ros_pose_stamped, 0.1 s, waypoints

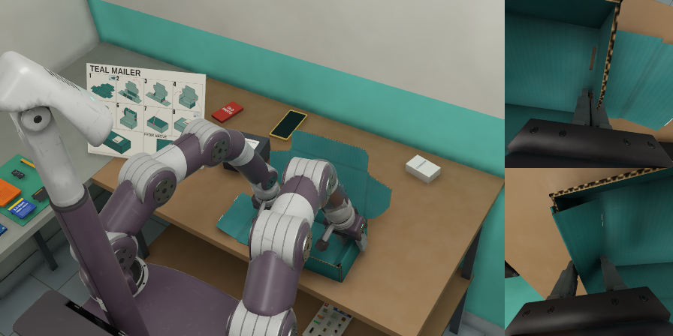R 564 -106 55, 27 -12 -95, -3 99 -13, 43. L 555 129 17, 18 0 -98, -3 100 0, 7. Base. Camera -349 -568 1311, 56 47 -69, 56 -82 -11
right_pose: {position: {x: 0.5636, y: -0.1060, z: 0.0547}, orientation: {x: -0.025, y: 0.988, z: -0.064, w: 0.136}}
right_gripper: {position: 0.0432}
left_pose: {position: {x: 0.5545, y: 0.1291, z: 0.0173}, orientation: {x: -0.014, y: 0.996, z: -0.001, w: 0.093}}
left_gripper: {position: 0.0065}
base: {forward: 0.0000, left: 0.0000, turn_left: 0.000}

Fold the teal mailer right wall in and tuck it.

right_pose: {position: {x: 0.5639, y: -0.1093, z: 0.0462}, orientation: {x: -0.034, y: 0.977, z: -0.091, w: 0.188}}
right_gripper: {position: 0.0425}
left_pose: {position: {x: 0.5540, y: 0.1297, z: 0.0117}, orientation: {x: -0.016, y: 0.996, z: -0.001, w: 0.089}}
left_gripper: {position: 0.0000}
base: {forward: 0.0001, left: 0.0001, turn_left: 0.000}
